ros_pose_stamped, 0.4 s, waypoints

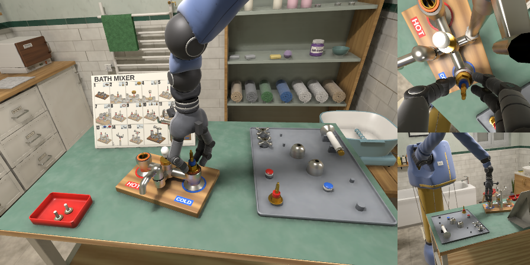R 728 -21 114, 1 1 -100, 29 -96 0, 34, tips 0 -29 177, 15 27 178, -15 27 178. Base. Camera 227 148 552, 78 -31 -54, -40 -92 -6
pose: {position: {x: 0.7278, y: -0.0208, z: 0.1137}, orientation: {x: -0.989, y: -0.148, z: -0.003, w: 0.003}}
gripper: {position: 0.0337}
thumb: {thumb_x: 0.0000, thumb_y: -0.0289, thumb_z: 0.1768}
index: {index_x: 0.0152, index_y: 0.0273, index_z: 0.1779}
middle: {middle_x: -0.0152, middle_y: 0.0271, middle_z: 0.1779}
base: {forward: 0.0000, left: 0.0000, turn_left: 0.000}

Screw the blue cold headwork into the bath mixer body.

pose: {position: {x: 0.7283, y: -0.0218, z: 0.1131}, orientation: {x: -0.950, y: -0.311, z: -0.003, w: 0.004}}
gripper: {position: 0.0336}
thumb: {thumb_x: 0.0000, thumb_y: -0.0289, thumb_z: 0.1769}
index: {index_x: 0.0152, index_y: 0.0271, index_z: 0.1779}
middle: {middle_x: -0.0152, middle_y: 0.0268, middle_z: 0.1778}
